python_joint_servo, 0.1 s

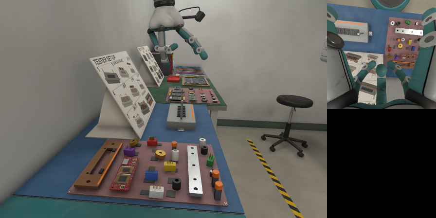R joints -14 33 94 -1 59 -45, 594 130 257, -9 -4 -99, 50 86 -9, 93, tips 0 -118 127, 110 -36 130, 13 19 147, 13 -18 97, -21 -7 147. Torso joints 784. Camera 358 720 322, 37 -87 -32, -92 -40 2
arm.servo_j([-0.246, 0.581, 1.637, -0.023, 1.024, -0.783])
arm.gripper.move(0.093)
arm.move_thumb(0.000, -0.118, 0.127)
arm.move_index(0.110, -0.036, 0.130)
arm.move_middle(0.013, 0.019, 0.147)
arm.move_ring(0.013, -0.018, 0.097)
arm.move_little(-0.021, -0.007, 0.147)
torso.move(0.784)

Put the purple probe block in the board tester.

arm.servo_j([-0.324, 0.694, 1.492, -0.009, 1.065, -0.617])
arm.move_thumb(0.000, -0.119, 0.127)
arm.move_index(0.111, -0.036, 0.129)
arm.move_middle(0.013, 0.018, 0.147)
arm.move_ring(0.013, -0.017, 0.093)
arm.move_little(-0.021, -0.007, 0.146)
